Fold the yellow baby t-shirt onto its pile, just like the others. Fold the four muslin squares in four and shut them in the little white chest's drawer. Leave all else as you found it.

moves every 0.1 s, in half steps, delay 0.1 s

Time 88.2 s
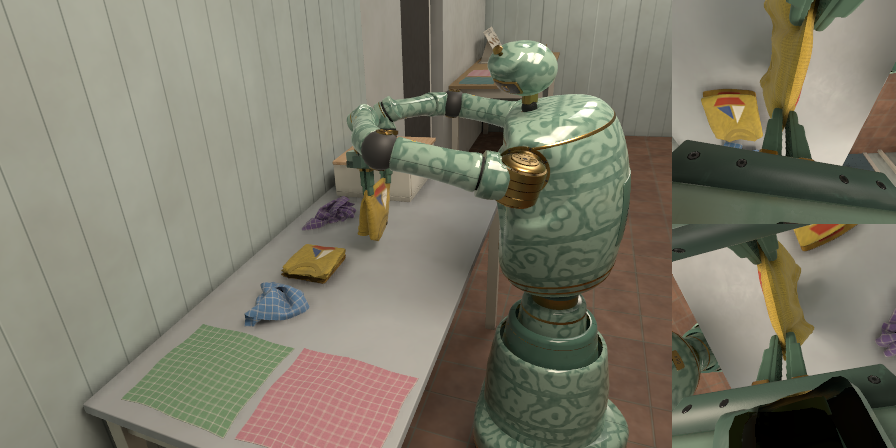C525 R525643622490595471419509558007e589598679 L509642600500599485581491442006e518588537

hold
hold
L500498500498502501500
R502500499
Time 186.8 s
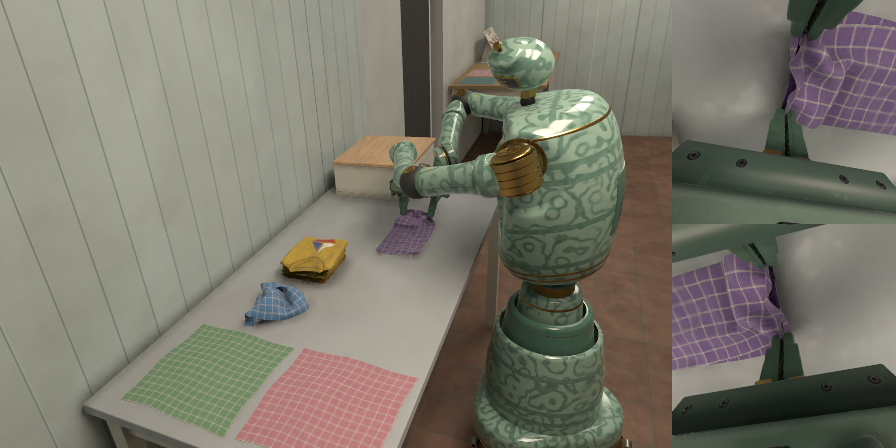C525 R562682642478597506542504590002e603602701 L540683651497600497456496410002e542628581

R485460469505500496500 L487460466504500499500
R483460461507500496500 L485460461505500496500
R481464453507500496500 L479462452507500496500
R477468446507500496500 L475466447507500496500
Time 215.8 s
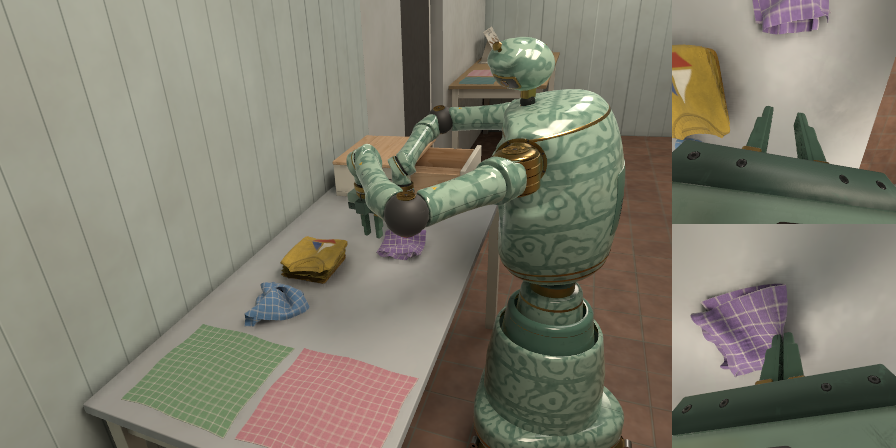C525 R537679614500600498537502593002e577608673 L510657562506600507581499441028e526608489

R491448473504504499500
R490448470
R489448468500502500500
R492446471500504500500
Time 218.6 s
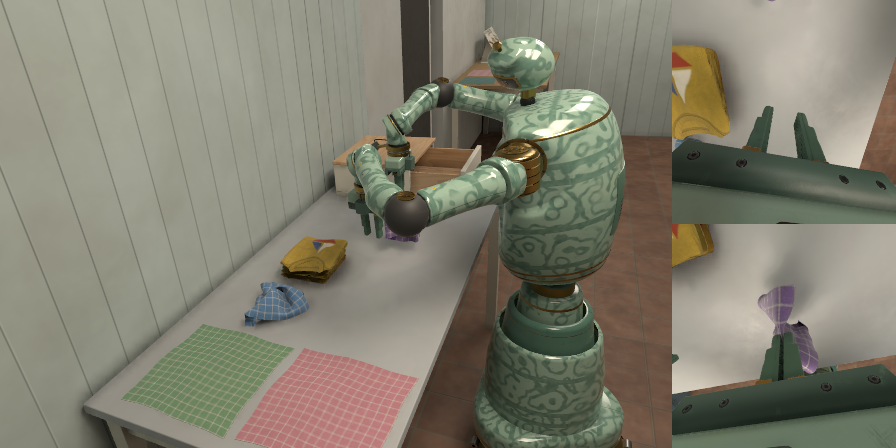C525 R534647606500600500544500590002e576585664 L510657562506600507581499441028e526608489

hold
hold
hold
hold
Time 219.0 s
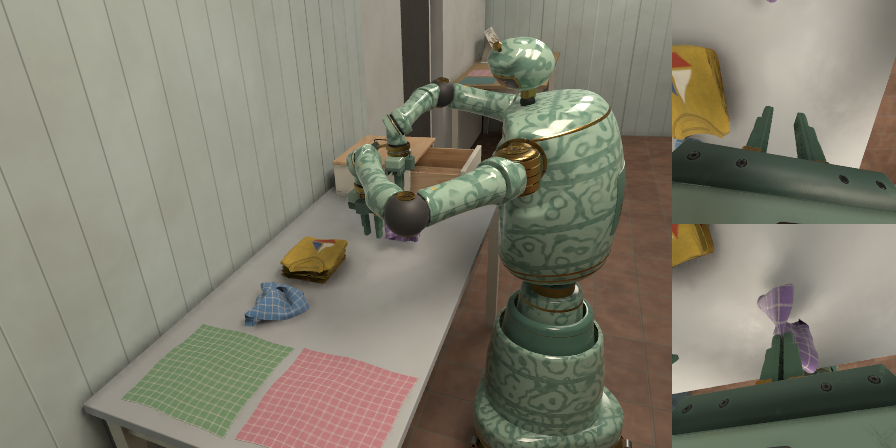C525 R534647606500600500544500590002e576585664 L510657562506600507581499441028e526608489

hold
hold
hold
hold
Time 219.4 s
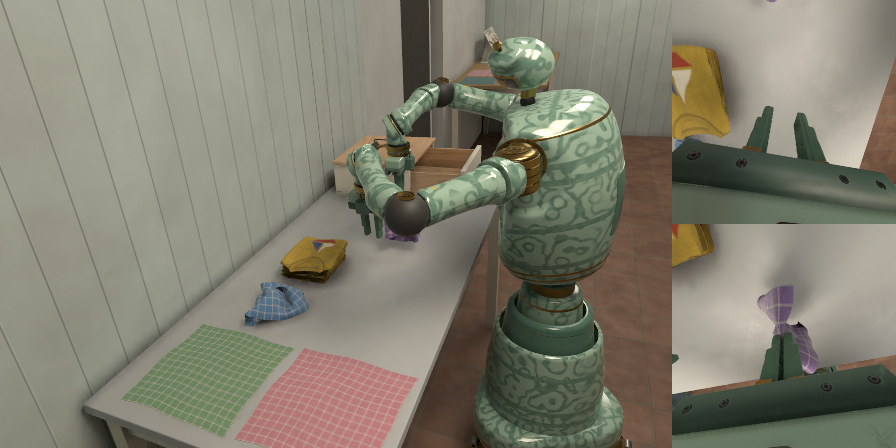C525 R534647606500600500544500590002e576585664 L510657562506600507581499441028e526608489

hold
hold
hold
hold
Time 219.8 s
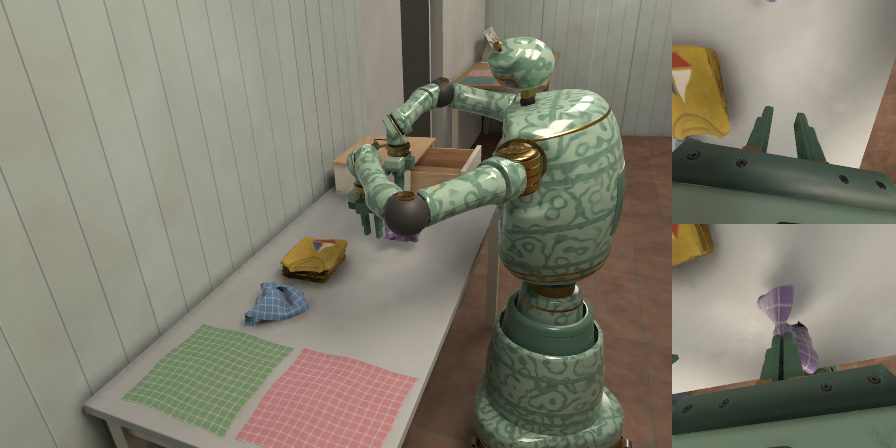C525 R534647606500600500544500590002e576585664 L510657562506600507581499441028e526608489

hold
hold
hold
hold
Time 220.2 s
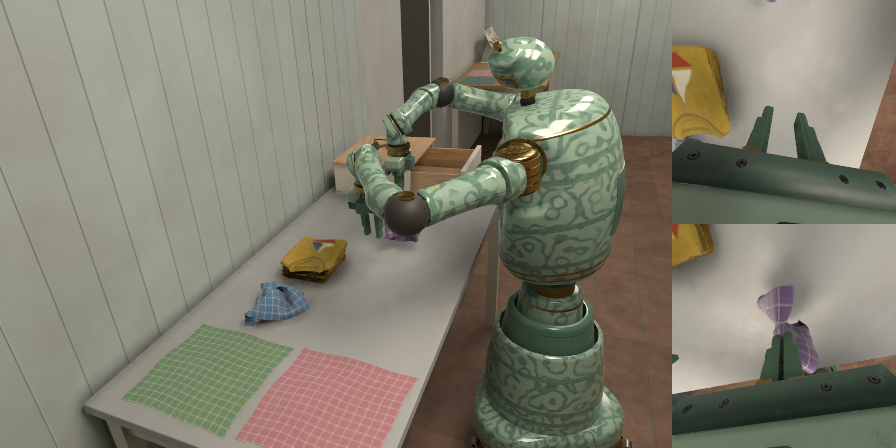C525 R534647606500600500544500590002e576585664 L510657562506600507581499441028e526608489

hold
hold
hold
hold
hold
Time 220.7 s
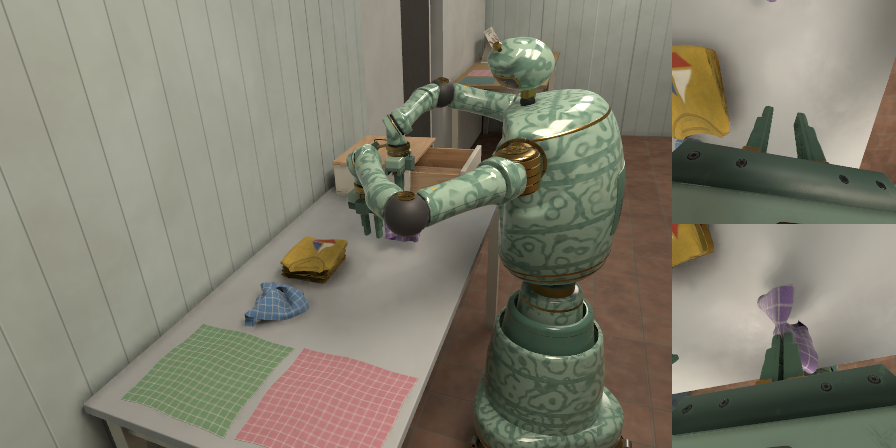C525 R534647606500600500544500590002e576585664 L510657562506600507581499441028e526608489

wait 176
R508486514
R515472531
R521464540
R522464542
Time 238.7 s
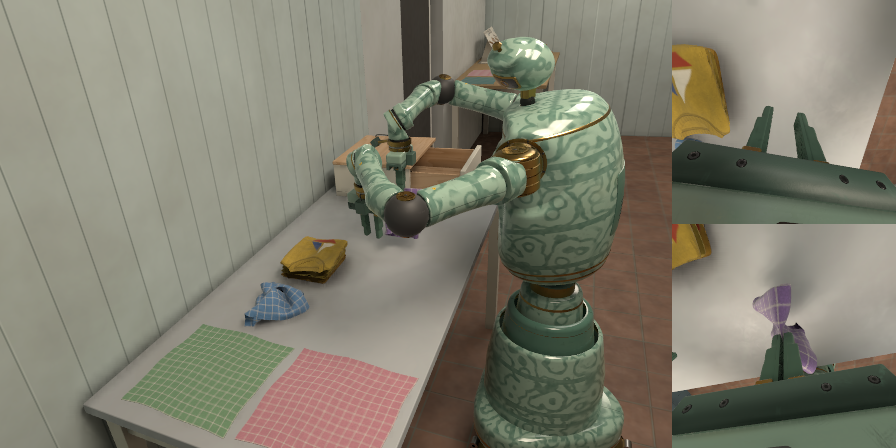C525 R536643611499600500544501590002e579582669 L510657562506600507581499441028e526608489

R523464546
R524464551e530482542
R528470557e533488547
R529474561e538490548
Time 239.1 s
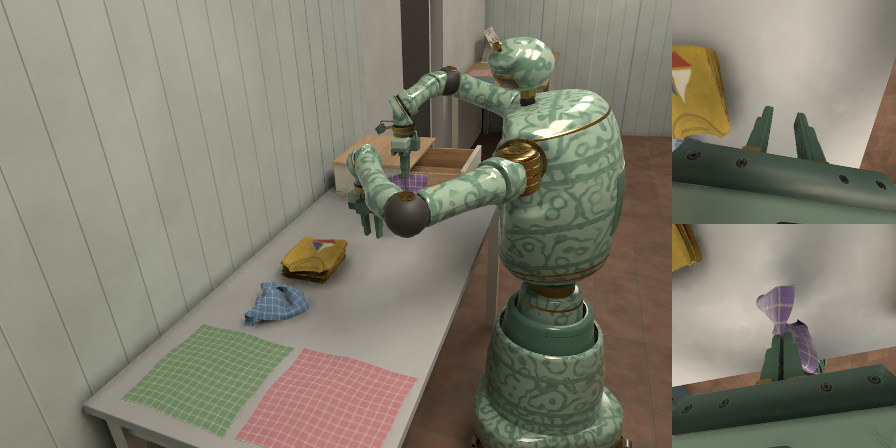C525 R542636621499600500544501590002e586579679 L510657562506600507581499441028e526608489

R532476564e542490549
R533476568e549488551
R534476572e553490550
R537478575e555496549
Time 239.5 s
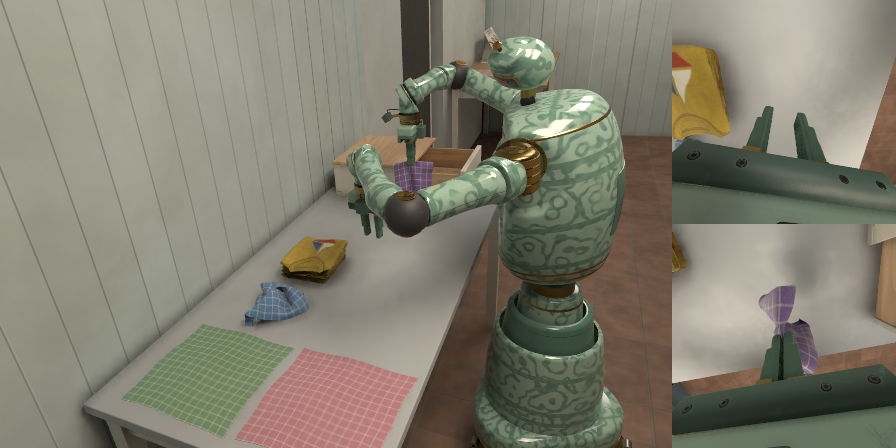C525 R549630637499600499543501590002e597576690 L510657562506600507581499441028e526608489

R537482577501502498500e559502550
R538480579
R540484580
R541486582502500499500
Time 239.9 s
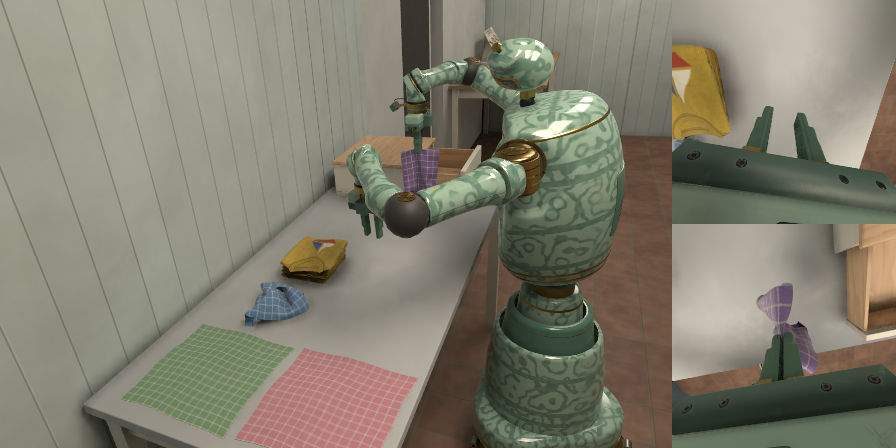C525 R557627652500600499544501590002e611577700 L510657562506600507581499441028e526608489

R541488584
R542490586
R542492586
R542496586
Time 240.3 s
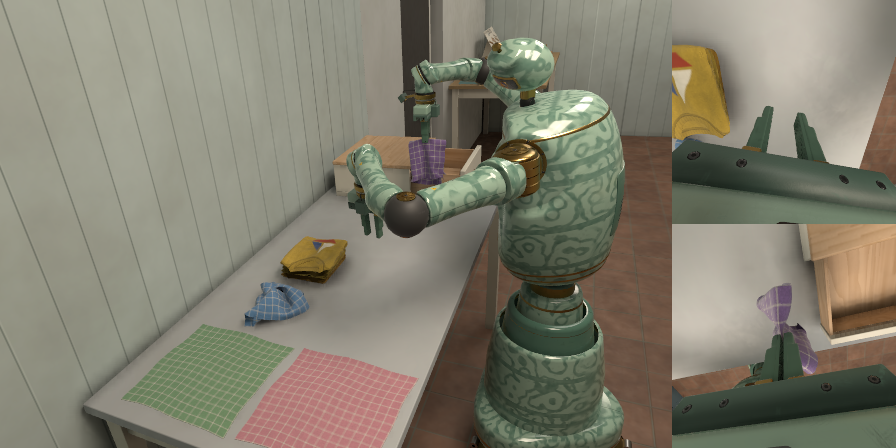C525 R567625672500600500544500590002e627580708 L510657562506600507581499441028e526608489

R543496588
R543496588
R543496588
R542496586
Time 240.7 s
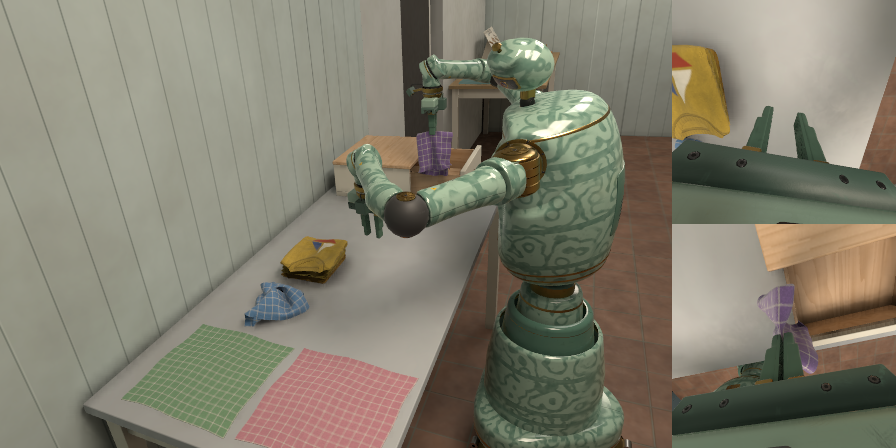C525 R575624688500600499544501590002e642585712 L510657562506600507581499441028e526608489

R540496587
R540498587
R539498583
R538500581
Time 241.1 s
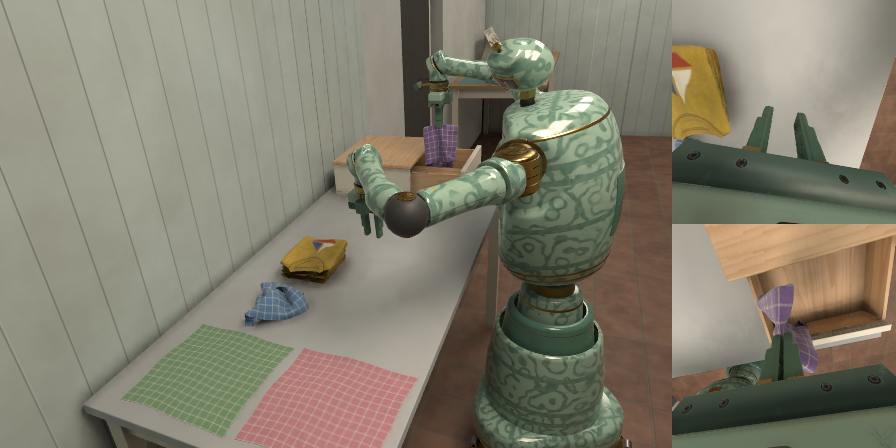C525 R584624705500600499544501590002e653590713 L510657562506600507581499441028e526608489

R537504581
R536508579
R534512574
R533516570
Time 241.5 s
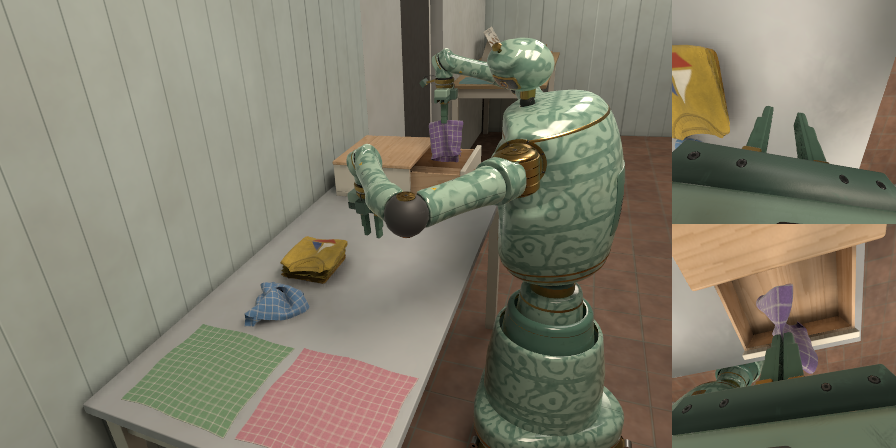C525 R592626721500600499544501590002e659594713 L510657562506600507581499441028e526608489

R533522568
R529526562
R525532555
R521536548
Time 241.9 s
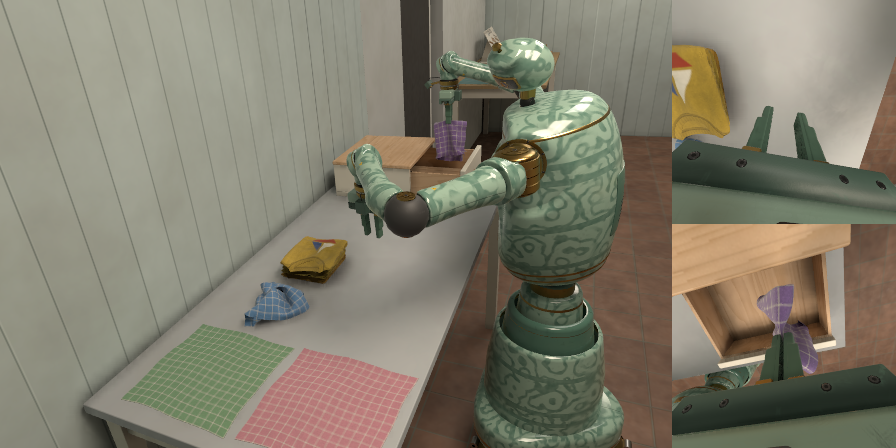C525 R598632735501600499544500590002e663598712 L510657562506600507581499441028e526608489

R518542537
R514548527
R510550520
R508546512
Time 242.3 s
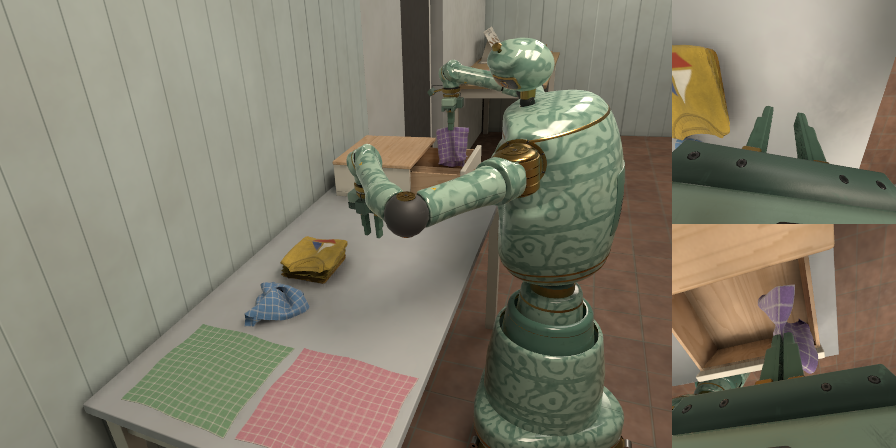C525 R601643741501600500544500590002e665601712 L510657562506600507581499441028e526608489

R504528507
hold
hold
hold
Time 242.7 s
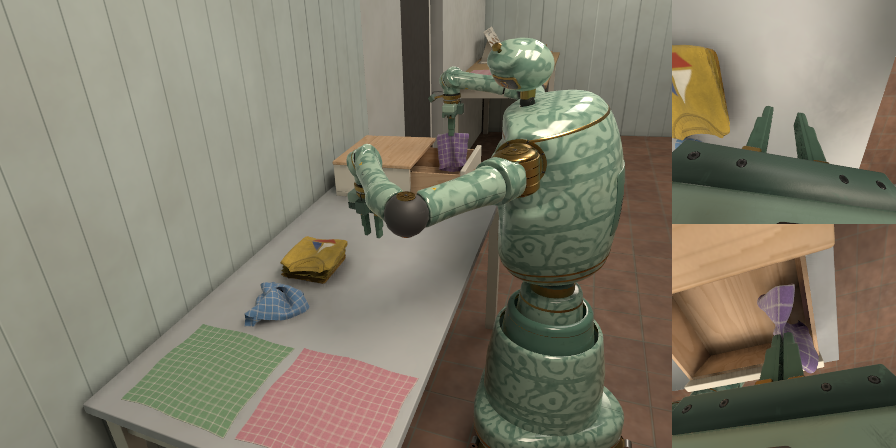C525 R602645742501600500544500590002e666602712 L510657562506600507581499441028e526608489

hold
hold
R501498498
hold
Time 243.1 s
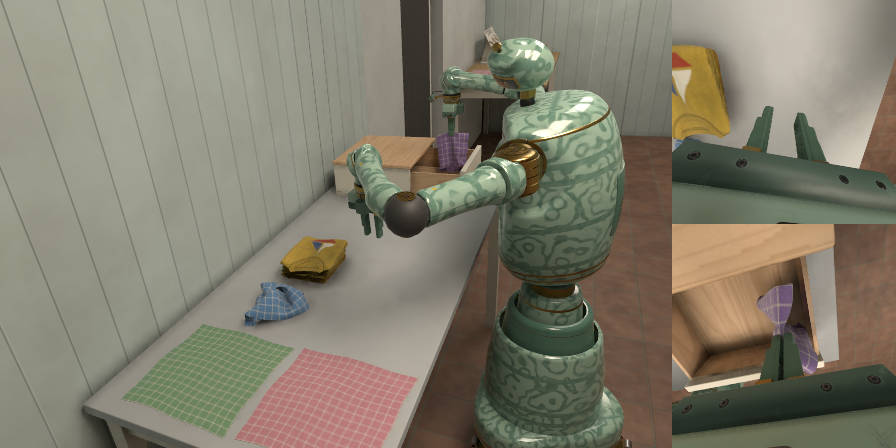C525 R602645742501600500544500590002e666602712 L510657562506600507581499441028e526608489

hold
hold
hold
hold
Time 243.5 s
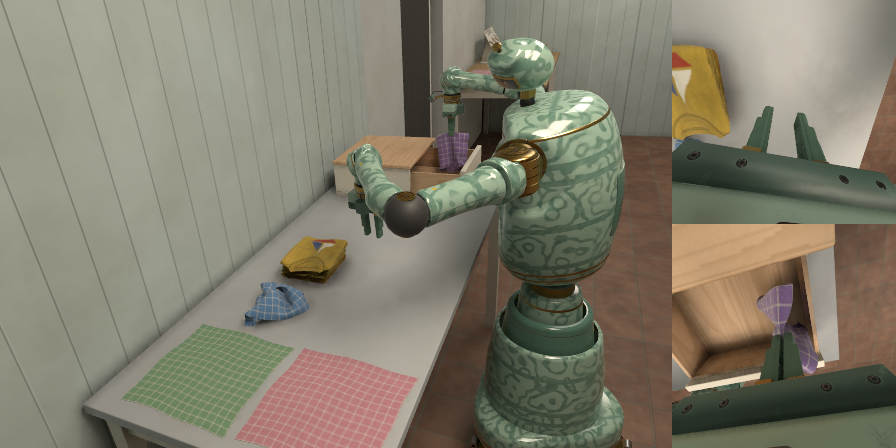C525 R602645742501600500544500590002e666602712 L510657562506600507581499441028e526608489

hold
hold
hold
hold
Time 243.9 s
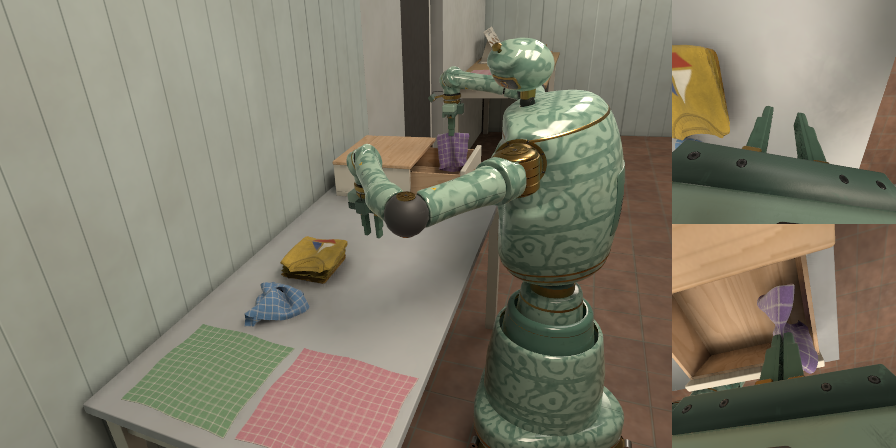C525 R602645742501600500544500590002e666602712 L510657562506600507581499441028e526608489

hold
hold
hold
hold
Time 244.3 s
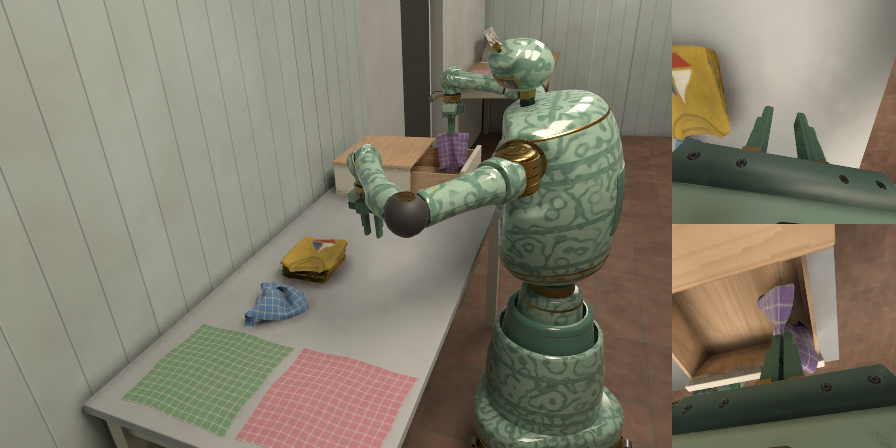C525 R602645742501600500544500590002e666602712 L510657562506600507581499441028e526608489

hold
hold
hold
hold
hold
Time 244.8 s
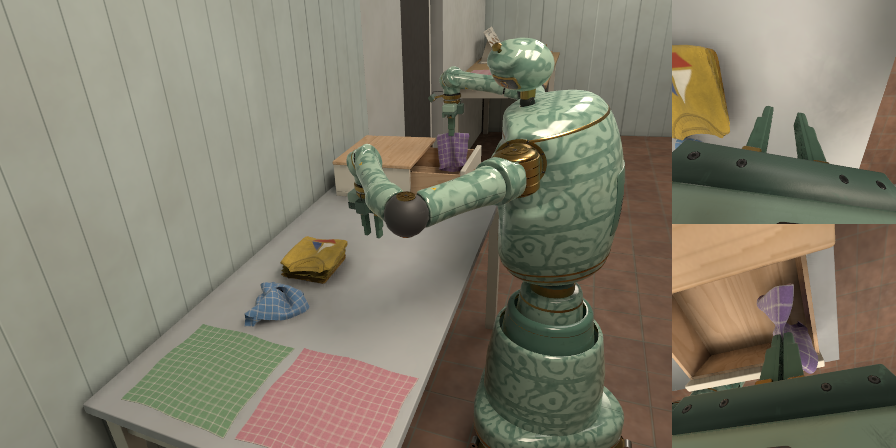C525 R602645742501600500544500590002e666602712 L510657562506600507581499441028e526608489

hold
R499510498502500499500
R497522497504500499500
R496528493506500498500
R495530489508500498500
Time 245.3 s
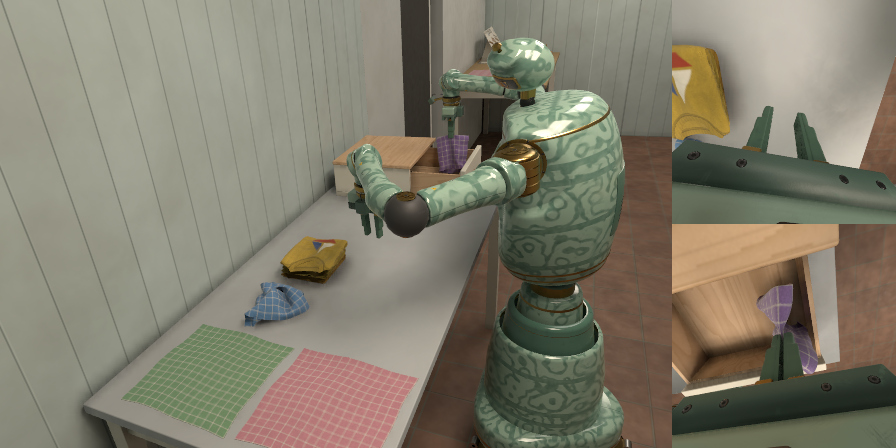C525 R601650741502600503544497590002e666603712 L510657562506600507581499441028e526608489

R494530485510500497500
R491530482510500497500
R489528476510498497500
R488524470511500495500
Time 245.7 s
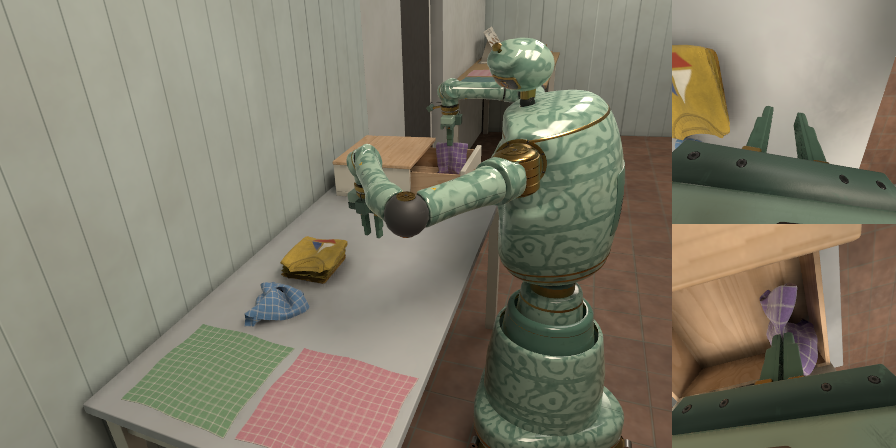C525 R599656737504599510543489590002e666604712 L510657562506600507581499441028e526608489

R487524466511500495500
R485526467511500495500
R485530467509500495500
R485530467509500495500
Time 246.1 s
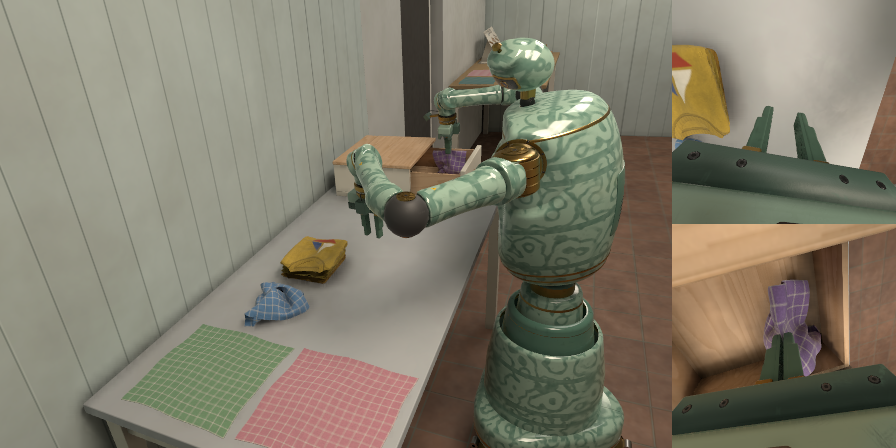C525 R596661731508598517543481588002e663604713 L510657562506600507581499441028e526608489

R487530466509500495500
R487530466509500495500
R487532468
R485532469502500499500
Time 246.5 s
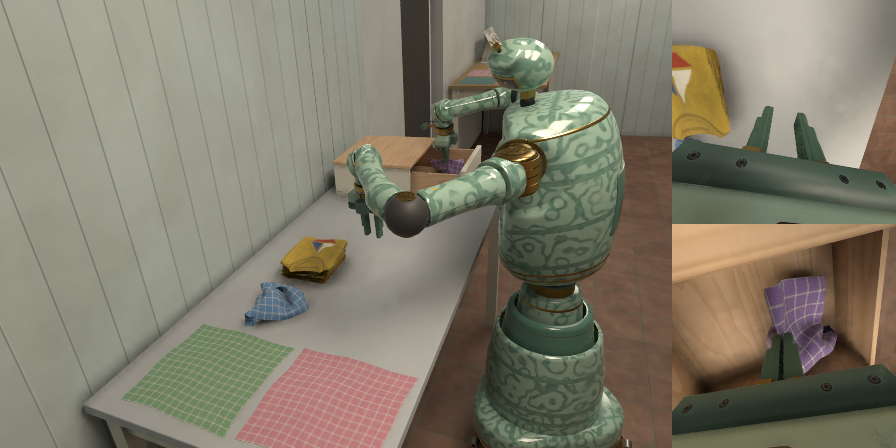C525 R592669723511597523542474587002e658605714 L510657562506600507581499441028e526608489

R487532468e478498502
R488530470
R488528472
R489530474
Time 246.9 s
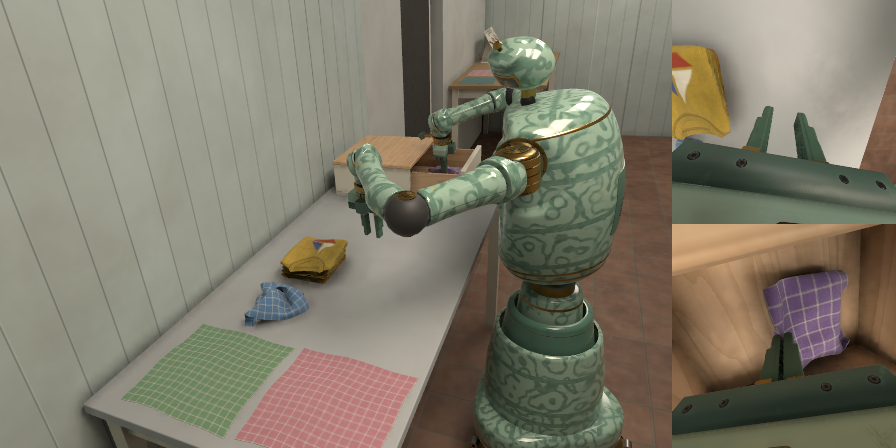C525 R590675718511597523542474587002e653605714 L510657562506600507581499441028e526608489

R490530478498500501500
R492528479
R493524483499500502500
R494522485
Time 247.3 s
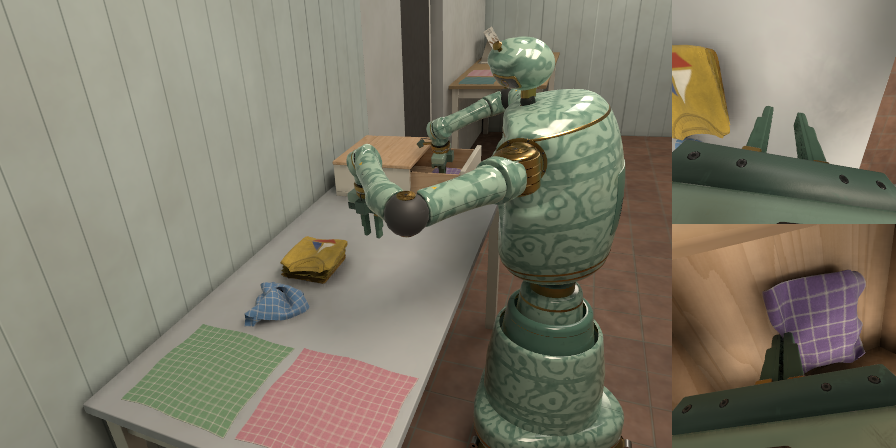C525 R587681714511597523543475587002e650607714 L510657562506600507581499441028e526608489

R497514490498500501500
hold
hold
hold
hold
